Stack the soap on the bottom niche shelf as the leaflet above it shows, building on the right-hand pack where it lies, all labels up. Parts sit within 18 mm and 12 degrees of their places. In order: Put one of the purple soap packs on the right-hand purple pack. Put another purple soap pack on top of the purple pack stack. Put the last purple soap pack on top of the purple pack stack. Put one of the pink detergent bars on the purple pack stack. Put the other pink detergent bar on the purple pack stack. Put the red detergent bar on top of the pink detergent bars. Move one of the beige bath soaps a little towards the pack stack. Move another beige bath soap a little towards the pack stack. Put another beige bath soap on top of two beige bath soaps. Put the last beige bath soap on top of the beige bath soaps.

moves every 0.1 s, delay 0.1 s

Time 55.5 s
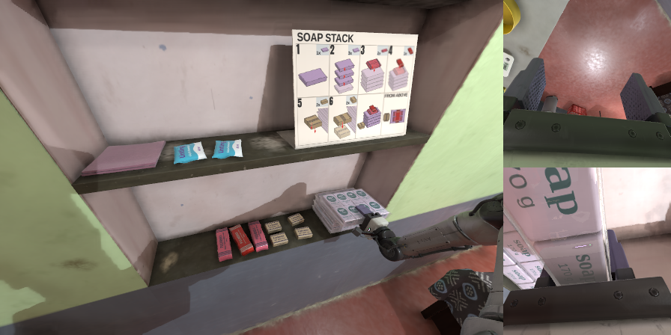C533 R619640379478501598500400501040e635565302 L373580221500600500574500567094e398531144 E458533

R511496505
hold
hold
R501496501
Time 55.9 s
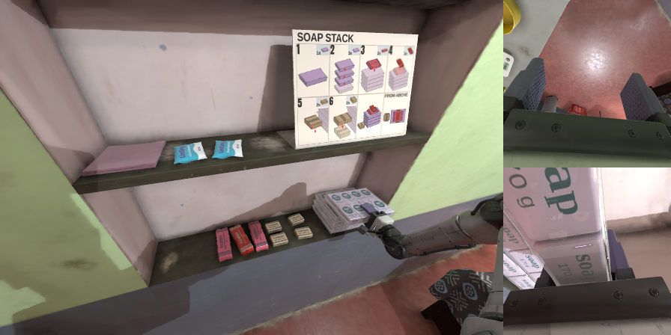C533 R622640380479501598500400501040e635565302 L373580221500600500574500567094e398531144 E458533

hold
R502499501
R502505501503500500500
R501508501
R500506502
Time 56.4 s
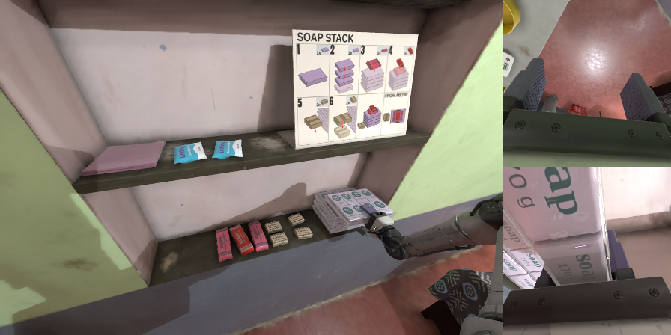C533 R622642379479501598499400501040e635567303 L373580221500600500574500567094e398531144 E458533

R500503502500500501530
R501500502500500500500
R501500501
hold
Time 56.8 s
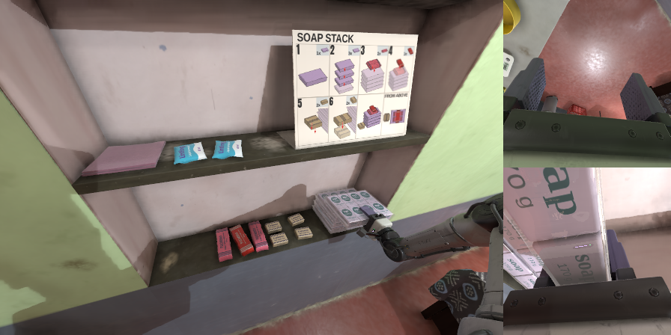C533 R622643380479500598500400500050e635568303 L373580221500600500574500567094e398531144 E458533

hold
hold
hold
hold
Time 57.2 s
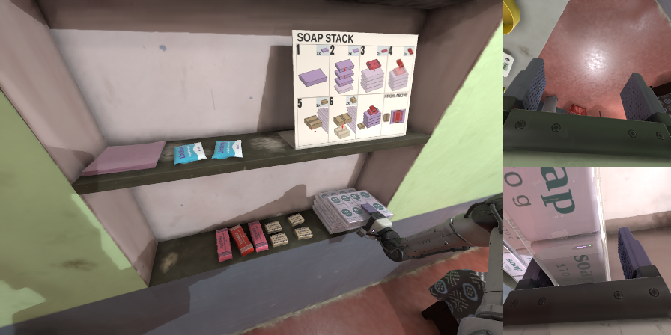C533 R622644380479500598500400500070e635568303 L373580221500600500574500567094e398531144 E458533

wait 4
R500500499
hold
hold
R500499500
hold
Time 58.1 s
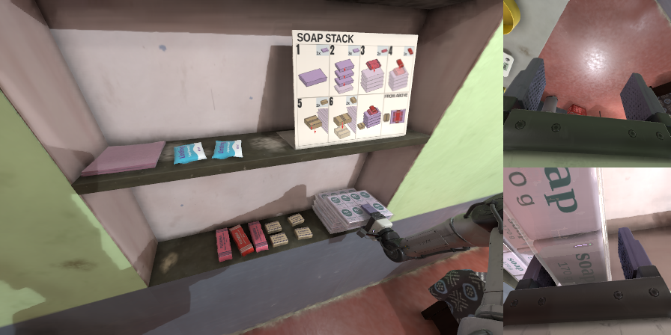C533 R622644380479500598500400500070e635568303 L373580221500600500574500567094e398531144 E458533

R500500499
R502500492
R504500482
R506500470
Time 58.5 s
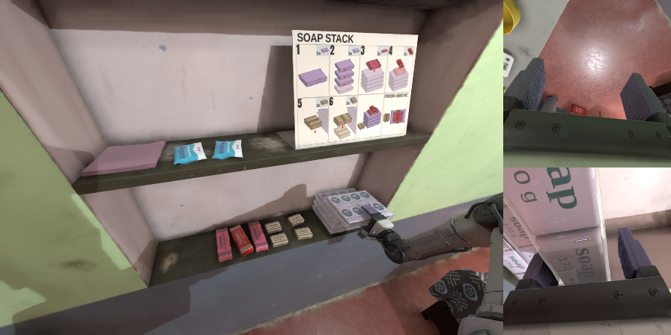C533 R623644376479500598500400500070e635567303 L373580221500600500574500567094e398531144 E458533

R507500464
R507498469
R505493480
R502481491
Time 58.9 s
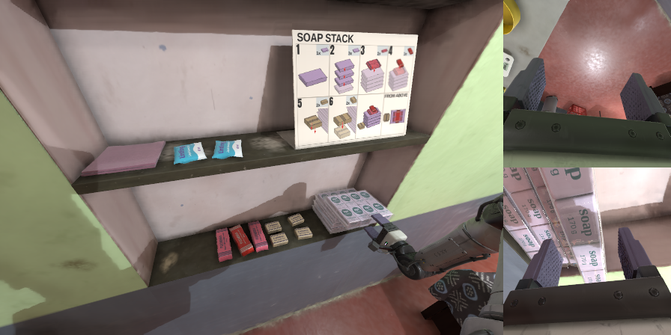C533 R626643364479500598500400500070e636563301 L373580221500600500574500567094e398531144 E458533

R500473498
R499478506
R497490513
R495498521
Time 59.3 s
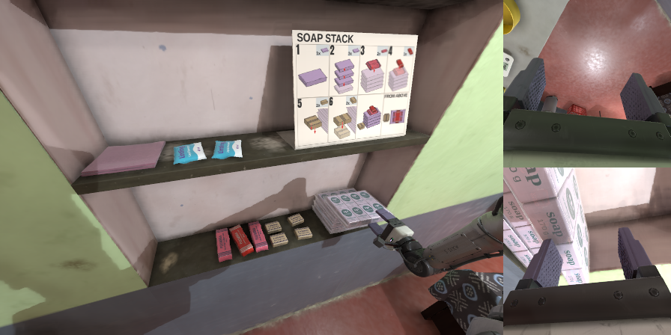C533 R625635366479501598500400500070e636556298 L373580221500600500574500567094e398531144 E458533

R493500527
R492500532
R492500531
R494500524
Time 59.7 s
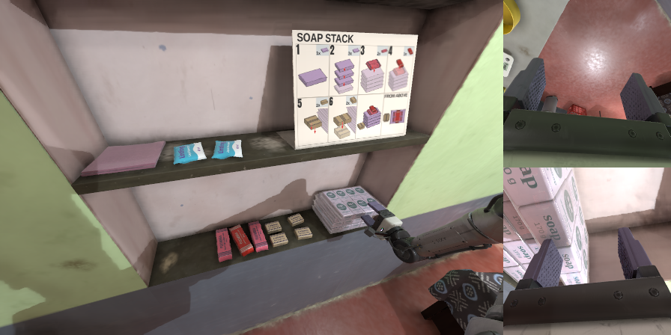C533 R622635377479500598500400500070e635559300 L373580221500600500574500567094e398531144 E458533

R497499517
R499499509
hold
hold
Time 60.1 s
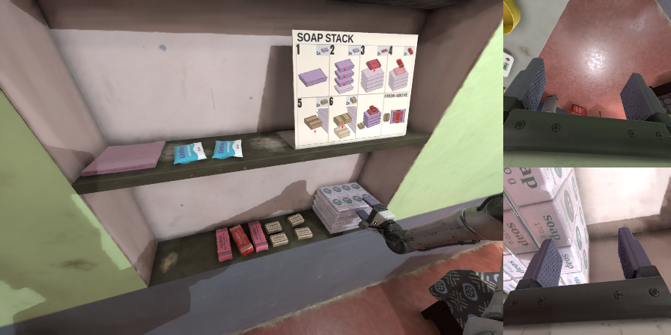C533 R622635381479501598500400501070e635561301 L373580221500600500574500567094e398531144 E458533

R497501491499501502500
R491503481496503504500
R474507480490507508500
R457510486485511512504
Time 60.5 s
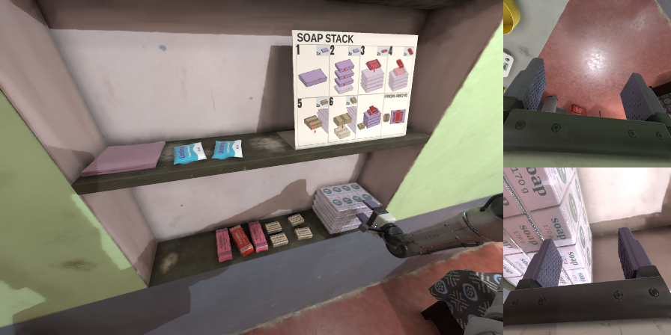C533 R617636376483506598506400507070e635558300 L373580221500600500574500567094e398531144 E458533

R443512489481514516500
R438514488479515518500
R436514487479515518500
R436514487479515518500
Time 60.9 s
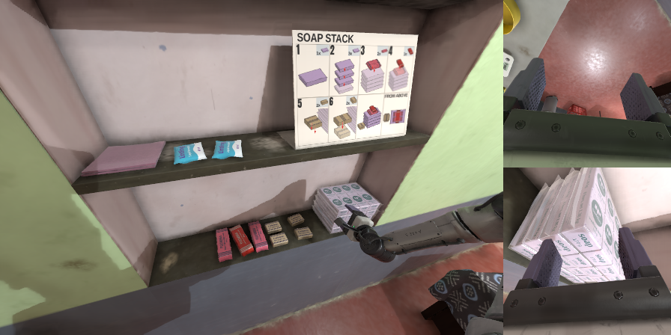C533 R593641371499531595532410530074e635561301 L373580221500600500574500567094e398531144 E458533

R436515486478516518500
R436515486478516518500
R435515486478516518500
R435514485478515518500
